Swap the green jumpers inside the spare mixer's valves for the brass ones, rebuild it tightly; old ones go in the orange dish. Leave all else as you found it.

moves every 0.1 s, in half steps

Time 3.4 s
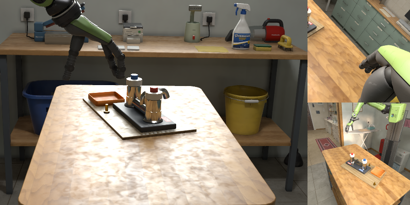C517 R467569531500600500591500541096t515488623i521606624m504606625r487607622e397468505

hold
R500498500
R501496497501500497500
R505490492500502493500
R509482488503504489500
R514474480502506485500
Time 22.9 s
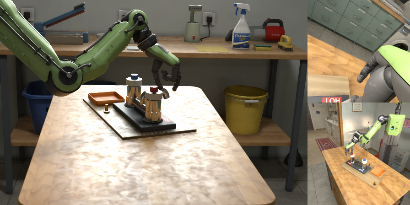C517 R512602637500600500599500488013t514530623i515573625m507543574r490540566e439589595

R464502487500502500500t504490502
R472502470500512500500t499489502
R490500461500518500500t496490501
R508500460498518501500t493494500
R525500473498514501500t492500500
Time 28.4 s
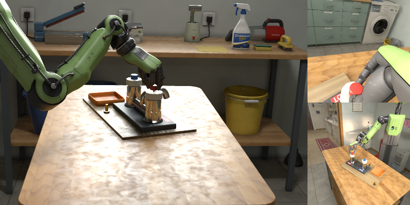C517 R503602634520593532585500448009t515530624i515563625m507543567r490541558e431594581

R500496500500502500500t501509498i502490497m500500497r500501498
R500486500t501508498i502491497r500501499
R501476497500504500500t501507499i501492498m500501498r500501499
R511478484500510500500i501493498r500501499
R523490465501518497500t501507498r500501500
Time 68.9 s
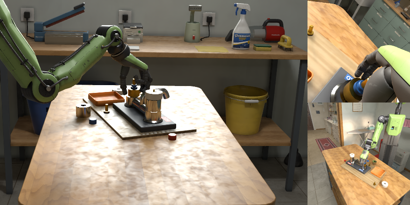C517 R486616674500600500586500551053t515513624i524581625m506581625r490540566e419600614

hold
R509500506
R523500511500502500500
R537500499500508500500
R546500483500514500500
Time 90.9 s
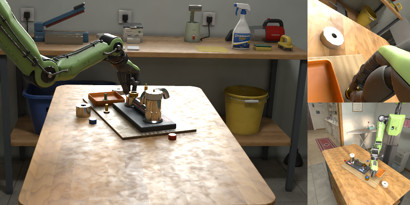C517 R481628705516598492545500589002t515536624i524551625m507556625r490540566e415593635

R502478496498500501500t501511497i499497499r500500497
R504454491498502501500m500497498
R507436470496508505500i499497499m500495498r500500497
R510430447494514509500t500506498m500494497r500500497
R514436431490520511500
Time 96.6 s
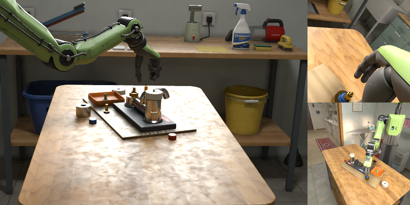C517 R496613706500600500573500568047t515516624i524578625m506578625r490540566e429581638

hold
hold
R499522498
R499544498
R499562498
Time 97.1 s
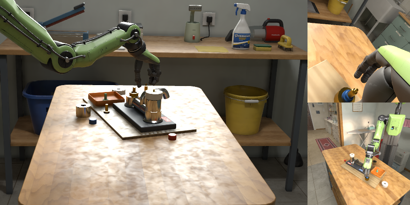C517 R496619706500600500573500568047t515516624i524578625m506578625r490540566e428582638

R502562499
R500556500
R500544500t500504500i500496500m500496500
R500524500t500505500i500495500m500495500
R500510500t500505500i500495500
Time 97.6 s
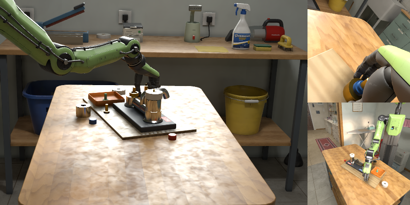C517 R496630706500600500573500568039t515520624i524574625m506574625r490540566e427584637

Rt500504500i500495500m500495500
Rt500504500i500495500m500495500
Rt500498500i500498500m500495500
Rt500506499i499497499m500498499r500500499
Rt501515497i499493498m500495498r500500497
Rt502523495i499490498m500492497
Rr500500497
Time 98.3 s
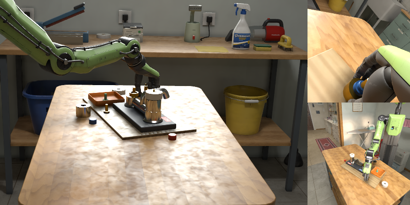C517 R496630706500600500573500568033t515523624i524571625m506571625r490540564e427583637

Rt502521495i499489498m499490497r500500497
R500498500i499488497m499489496
R498476497r500500497
R496448490m500490497
R493420474500504500500r500501497
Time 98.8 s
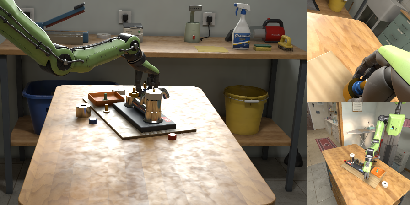C517 R496625705500600500573500568032t515523624i524570625m506570625r490540559e427584636

R485410453500508500500
R478418429500512500500
R473434413500516500500r500501498
R469454404498520501500
R469470404498520501500
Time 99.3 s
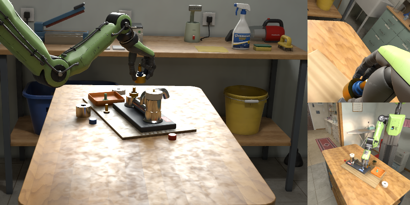C517 R490607687500600501581499559032t515523624i524570625m506570625r490542556e424592626

R474492420498518501500
R482508440500514500500
R490512469500508500500
hold
hold
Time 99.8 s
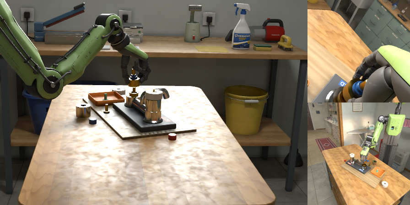C517 R486607674501600501586499550032t515523624i524570625m506570625r490542556e422598616

R500500500498500501500
hold
hold
R502506499499502505500
R502516499496506509500
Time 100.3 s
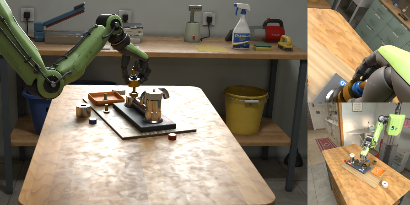C517 R486608674499600499587501550032t515523624i524570625m506570625r490542556e422597617

R503522501
R500522500
R499516498
R500508500
R501504502
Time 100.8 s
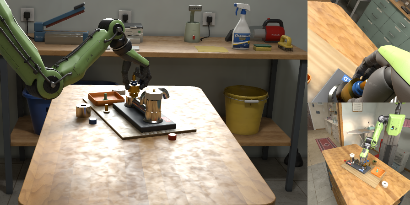C517 R486612673496600498588505548032t515523624i524570625m506570625r490542556e422598616

R502502503
R498502501500498500500
R496500500
R496500498500500500500
R500500496
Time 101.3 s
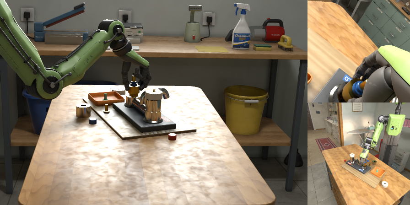C517 R486613674496600498587504549032t515523624i524570625m506570625r490542556e421598616

R501500497
R501500502
R501504502
R498506501
R497506499
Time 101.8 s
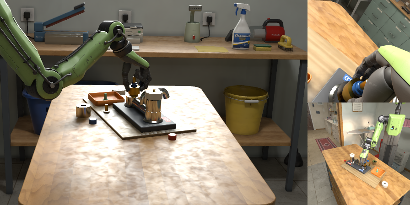C517 R486614673496600498587505548032t516523624i524570625m506570625r490542556e421598616

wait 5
Rt501511498i499494499m500495499
Rt500501500i500500501m500499500
Rt500498500i500502500m500501500
R500498500t500497500i500502500m500503500
Rt500496499i500503499m500504499
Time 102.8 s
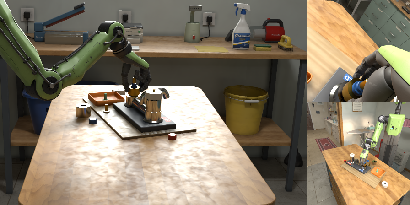C517 R486614674496600498587504548036t516521625i525573626m506572626r490542556e421598616

Rt500493500i500507500m500507500r500499502
Rt500492500i500508500m500508500r500499505
Ri499506500r500498506
Rr500499506
Rr500499505
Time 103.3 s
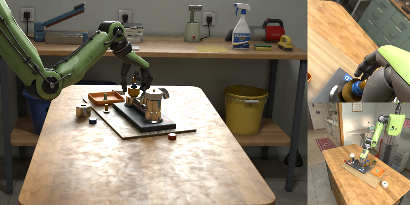C517 R486614673496600498587504548054t515513624i524581626m506581626r490540562e421598616

Rr500500504
hold
hold
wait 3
R505502504501498497500
R515504509503496493500
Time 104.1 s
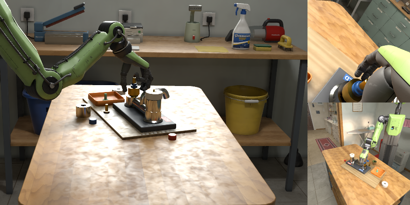C517 R487614674496600499587504549054t515512624i524581625m506581626r490540566e421598616

R517504525503492493500
R509502541502488496500
R511502549501488497500t500503500
R529502543t502508500
R546502521502502499500t500511500
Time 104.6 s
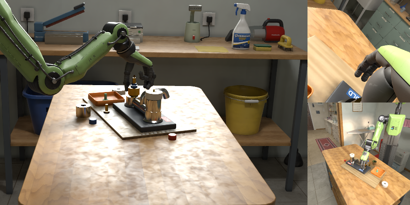C517 R491615683500600500583501555063t518504624i524581625m506581626r490540566e423595622

R554502493502512499500t497513500
R545502466500516500500t494511500
R526504447499516498500t490508500
R497506445500512500500t490500500
R468504456500506500500t492495500
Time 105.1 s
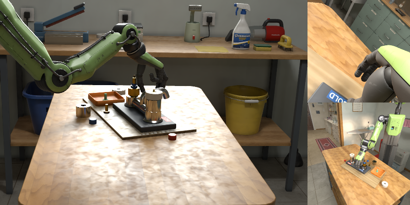C517 R499615676500600500589500545043t515523624i524581625m506581626r490540566e427594618

R452502480500498500500t495492500
R448502506500488500500t499489501
R458502531500482500500t503488501
R475502551500482500500t507490501
R500502554500486500500t511497501
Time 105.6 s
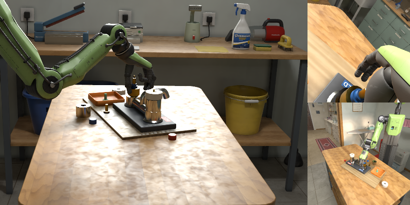C517 R489615677500600500585500553061t505505623i524581625m506581626r490540566e421597618

R526502547t513504501
R545502524500504500500t510510501
R554502493500512500500t503514500
R545502466500516500500t498514500
R527502448501518497500t492512500
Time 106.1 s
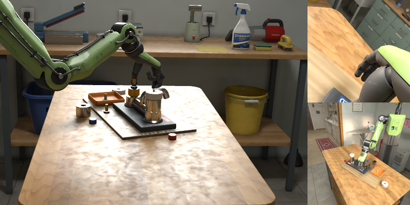C517 R498615682499600500587500550052t527514624i524581625m506581626r490540566e427592622

R499504444499514498500t489504500
R471506452t490496501
R451506478498496501500t490490501
R443506507500488500500t495485501
R448502518500486500500t500485501
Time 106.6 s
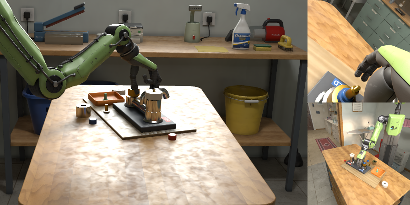C517 R493616673500600500588500547047t506520623i524581625m506581626r490540566e423597615

R458502507t506488501
R472502496t509494501
Rt505499501
R498500497t503503500
Rt501504500
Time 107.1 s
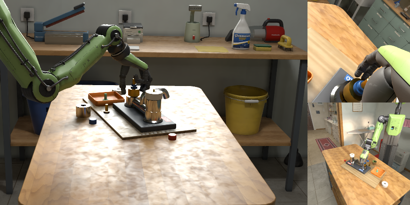C517 R486616674500600500586500551057t515509625i524581625m506581626r490540566e419600614

Rt500503500
R500496519500494500500
R505490551500486500500
R520492563500486500500
R542504545500496500500
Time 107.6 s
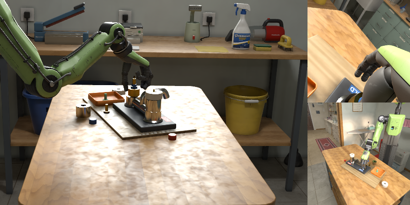C517 R488615682500600500583500557055t515512625i524581625m506581626r490540566e421597621

R553510514500506500500
R556506484500514500500t498503500
R545504463502516499500
R526504447499516498500t490503500
R496506444500512500500t488498499
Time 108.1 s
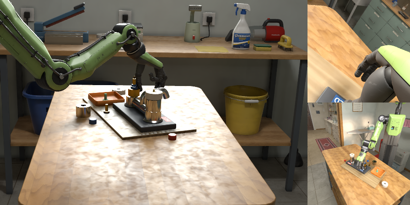C517 R499616679500600500588500547047t520519625i524581625m506581626r490540566e428593620

R469506453500506500500t490494499
R450504479500498500500t494491499
R446502507500488500500t499490500
R473502509500492500500t503491501
R519502489500508500500t507494501
